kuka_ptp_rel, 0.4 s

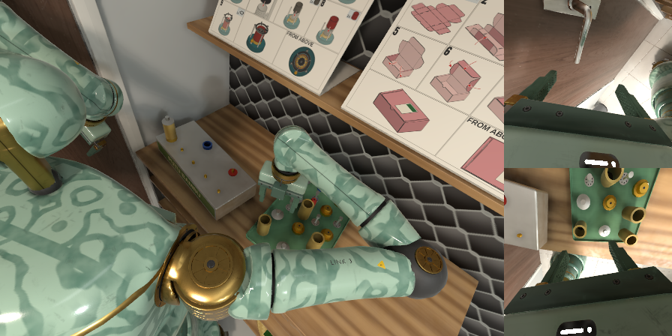R joints 100 73 -84 134 135 -117 104, 358 -294 194, -1 0 -100, -5 -100 1, 74. L joints 159 20 -131 138 156 -108 103, 310 251 283, 2 67 -74, -25 -72 -65, 110. Torso joints 291. Base. Camera -32 -308 772, 63 15 -76, 32 -94 8

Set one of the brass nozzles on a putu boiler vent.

R: PTP_REL {A1 -6.96, A2 1.42, A3 5.15, A4 -2.59, A5 -2.58, A6 -0.44, A7 -41.38}
R: GRIP(46.9)
L: PTP_REL {A1 -0.03, A2 0.04, A3 -0.04, A4 -0.01, A5 -0.05, A6 -0.01, A7 -0.02}
